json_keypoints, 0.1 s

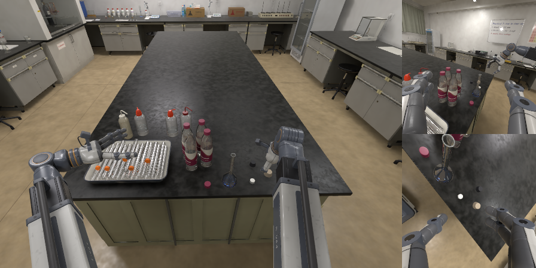R 612 -297 246, 45 -3 -89, 77 -49 40, 69, tips 0 -48 146, 12 37 147, -12 37 147. L 571 251 391, 48 -88 -7, -87 -48 7, 126, tips 0 75 145, 12 -74 147, -12 -74 147. Camera 47 -2 862, 77 -2 -64, -2 -100 0
{"right": {"points": [557.9, -293.4, 353.8, 577.2, -275.5, 228.6, 645.9, -318.6, 264.4], "thumb": [0.0, -48.3, 145.6], "index": [11.5, 37.4, 146.6], "middle": [-11.5, 37.4, 146.6]}, "left": {"points": [513.4, 355.8, 399.6, 507.0, 215.5, 396.5, 634.5, 286.0, 385.6], "thumb": [0.0, 75.2, 145.4], "index": [11.5, -74.1, 146.5], "middle": [-11.5, -74.1, 146.5]}}

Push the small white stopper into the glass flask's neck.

{"right": {"points": [578.4, -285.9, 318.8, 601.9, -279.6, 196.1, 661.0, -303.4, 226.5], "thumb": [0.0, -39.3, 145.6], "index": [11.5, 26.5, 146.6], "middle": [-11.5, 26.5, 146.6]}, "left": {"points": [513.5, 355.6, 399.7, 507.1, 215.3, 396.7, 634.6, 285.7, 385.9]}}
